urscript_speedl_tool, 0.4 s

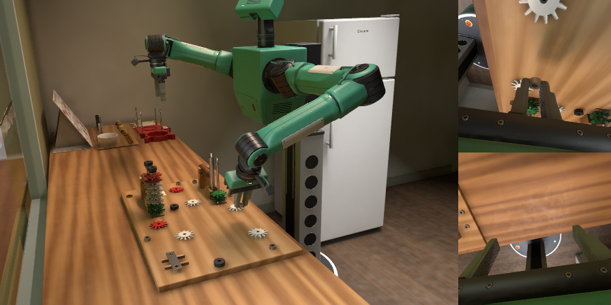R -295 270 1703, 0 100 0, -32 0 95, 110. L 16 498 1112, -16 89 43, -93 2 -38, 16. Base. Camera 580, -1 30 96, 100 4 0

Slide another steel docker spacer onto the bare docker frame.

speedl(in_tool([-0.001, 0.001, 0.000, 0.00, 0.00, 0.00]), a=5) # right
rq_move(0) # right
speedl(in_tool([-0.213, 0.007, -0.062, 0.00, 0.01, 0.00]), a=5) # left
rq_move(255) # left
set_base([0.000, 0.000, 0.000])
